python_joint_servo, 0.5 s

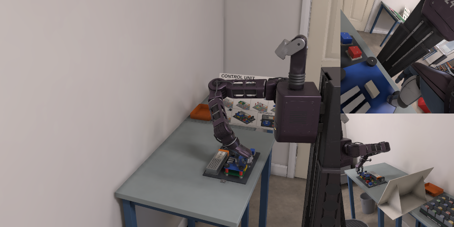R joints 89 13 -115 115 118 -64 -92, 250 19 64, 1 0 -100, -100 1 -1, 21, tips 12 15 105, 12 60 105, 6 36 63, -8 34 55, -18 33 50. Torso joints 650. Base. Camera 288 1503 992, 17 -90 -41, -98 -17 -5
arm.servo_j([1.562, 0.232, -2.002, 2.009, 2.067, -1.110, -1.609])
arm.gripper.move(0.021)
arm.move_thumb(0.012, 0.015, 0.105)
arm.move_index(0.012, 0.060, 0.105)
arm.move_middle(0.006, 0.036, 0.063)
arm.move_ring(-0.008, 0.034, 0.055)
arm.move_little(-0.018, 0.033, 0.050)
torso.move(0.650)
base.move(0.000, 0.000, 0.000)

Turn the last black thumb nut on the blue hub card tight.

arm.servo_j([1.551, 0.181, -1.972, 1.860, 2.123, -1.180, -1.689])
arm.gripper.move(0.017)
arm.move_thumb(0.013, 0.019, 0.104)
arm.move_middle(0.005, 0.036, 0.062)
